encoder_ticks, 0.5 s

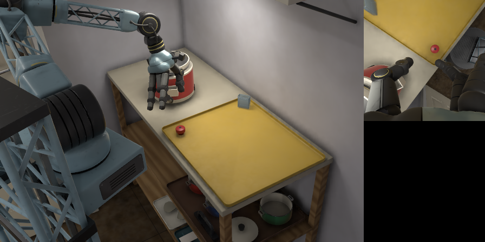R joints -80 72 -77 117 65 59 141, 590 174 157, 6 -30 -95, -98 -19 0, 55, tips 0 -40 176, 30 125 157, 0 38 178, -30 122 159. Torso joints 584. Camera -299 -736 949, 57 57 -59, 66 -75 -8
1141,2872,1172,3381,2787,2719,3657,55,0,-40,176,30,125,157,0,38,178,-30,122,159,584

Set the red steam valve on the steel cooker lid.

1166,2885,1250,3464,2895,2638,3557,55,0,-41,176,30,125,157,0,38,178,-30,126,156,585
